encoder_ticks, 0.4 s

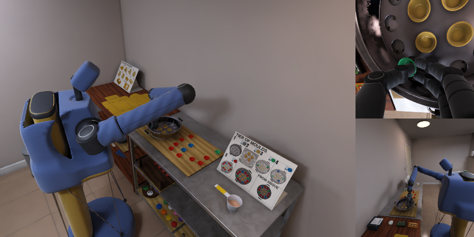R joints 110 6 -110 114 -53 6 -67, 576 219 61, 1 24 -97, -7 -97 -24, 0, tips 0 -10 176, 15 8 177, -15 8 177. Torso joints 583. Base. Camera 60 -1252 1093, 39 76 -52, 90 -44 2
3302,2120,800,3350,1443,2118,1289,0,0,-10,176,15,8,177,-15,8,177,583,0,0,2048

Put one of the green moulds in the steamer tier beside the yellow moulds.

3291,2118,794,3349,1446,2105,1285,0,0,-7,175,15,6,176,-15,6,177,584,0,0,2048
